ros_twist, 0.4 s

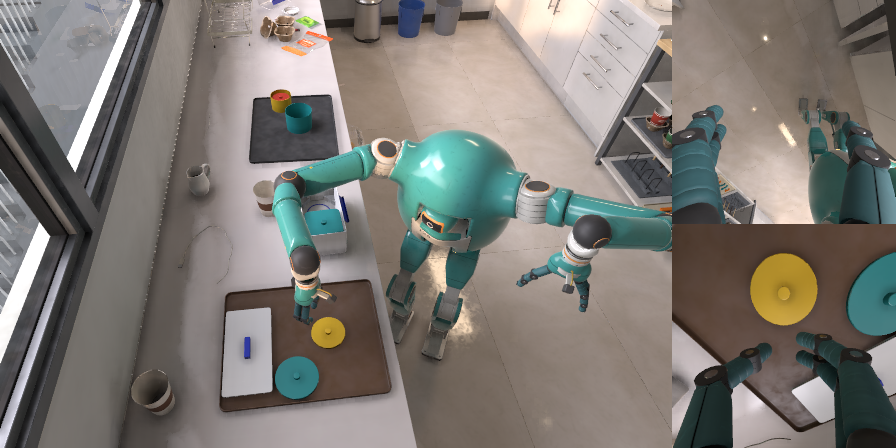R 586 -243 913, -1 1 -100, 100 -2 -1, 26, tips 0 -22 145, 12 21 146, -12 21 146. L 362 325 1064, 0 0 -100, 0 -100 0, 126, tips 0 75 145, 12 -74 147, -12 -74 147. Base. Camera 1152 105 2025, -60 -28 -75, -43 91 0

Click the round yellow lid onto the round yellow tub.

right_twist: {linear: {x: 0.008, y: 0.031, z: -0.062}, angular: {x: 0.01, y: -0.01, z: 0.06}}
right_gripper: {position: 0.026}
right_thumb: {thumb_x: 0.000, thumb_y: 0.000, thumb_z: 0.000}
right_index: {index_x: 0.000, index_y: 0.000, index_z: 0.000}
right_middle: {middle_x: 0.000, middle_y: 0.000, middle_z: 0.000}
left_twist: {linear: {x: 0.000, y: 0.000, z: 0.000}, angular: {x: 0.00, y: 0.00, z: 0.00}}
left_gripper: {position: 0.126}
left_thumb: {thumb_x: 0.000, thumb_y: 0.000, thumb_z: 0.000}
left_index: {index_x: 0.000, index_y: 0.000, index_z: 0.000}
left_middle: {middle_x: 0.000, middle_y: 0.000, middle_z: 0.000}
cmd_vel: {linear: {x: 0.000, y: 0.000}, angular: {z: 0.000}}
